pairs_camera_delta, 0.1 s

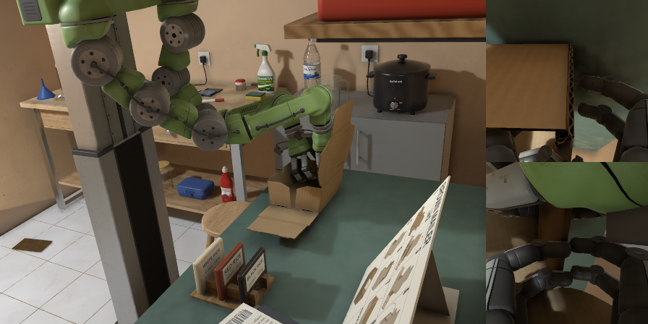R 273 5 1401, 28 70 66, 25 -71 65, 0, tips 18 -3 118, 18 10 128, -18 11 128, -18 -2 118. L 222 55 1432, 37 93 8, 50 -27 82, 26, tips 18 21 131, 18 -21 130, -18 -21 130, -18 21 130. Base. Camera 672, -9 -91 -41

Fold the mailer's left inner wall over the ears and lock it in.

R: position x=-4 y=+21 z=+9 rotation rx=+0.6 ry=-0.4 rz=+0.8 grip=+13 thumb thumb_x=+0 thumb_y=-11 thumb_z=+12 index index_x=+0 index_y=+3 index_z=+1 middle middle_x=+0 middle_y=+3 middle_z=+1 ring ring_x=+0 ring_y=-12 ring_z=+11 | L: position x=+1 y=+1 z=+0 rotation rx=+0.0 ry=-0.1 rz=+0.1 grip=+1 thumb thumb_x=+0 thumb_y=+0 thumb_z=+0 index index_x=+0 index_y=+0 index_z=+0 middle middle_x=+0 middle_y=+0 middle_z=+0 ring ring_x=+0 ring_y=+0 ring_z=+0 | base forward=+0 left=+0 turn_left=+0.0
